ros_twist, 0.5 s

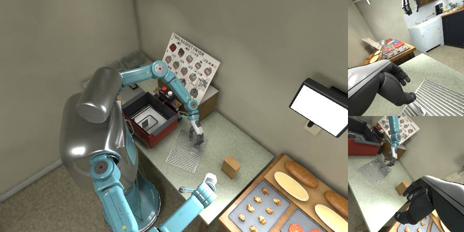R 444 -320 1132, 0 0 -100, 64 77 0, 45, tips 15 17 124, 21 76 125, 4 77 125. L 490 45 942, -24 -26 -93, -49 87 -12, 30, tips 15 -25 124, 21 -69 125, 4 -70 125. Base. Camera 237 -672 2139, 11 61 -78, 98 -19 -1

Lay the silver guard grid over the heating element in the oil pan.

right_twist: {linear: {x: 0.000, y: 0.000, z: 0.000}, angular: {x: 0.00, y: 0.00, z: 0.00}}
right_gripper: {position: 0.045}
right_thumb: {thumb_x: 0.000, thumb_y: 0.000, thumb_z: 0.000}
right_index: {index_x: 0.000, index_y: 0.000, index_z: 0.000}
right_middle: {middle_x: 0.000, middle_y: 0.000, middle_z: 0.000}
left_twist: {linear: {x: 0.004, y: 0.005, z: -0.026}, angular: {x: 0.19, y: -0.14, z: 0.29}}
left_gripper: {position: 0.030}
left_thumb: {thumb_x: 0.000, thumb_y: 0.000, thumb_z: 0.000}
left_index: {index_x: 0.000, index_y: 0.000, index_z: 0.000}
left_middle: {middle_x: 0.000, middle_y: 0.000, middle_z: 0.000}
cmd_vel: {linear: {x: 0.000, y: 0.000}, angular: {z: 0.000}}
